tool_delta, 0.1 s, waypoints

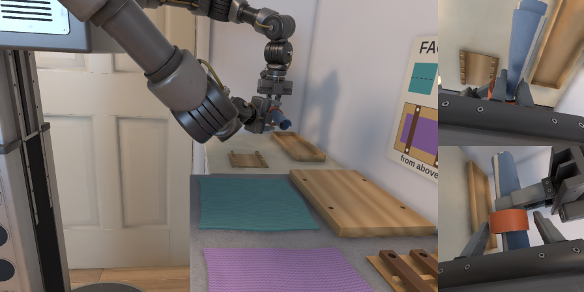R 198 185 956, 69 14 71, 18 -98 2, 76. L 196 189 988, 0 100 0, 100 0 9, 14. Base. Camera 335, 2 30 95, 100 -5 0

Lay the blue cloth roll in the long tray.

R500499457 L500500499500500500486 B500500500
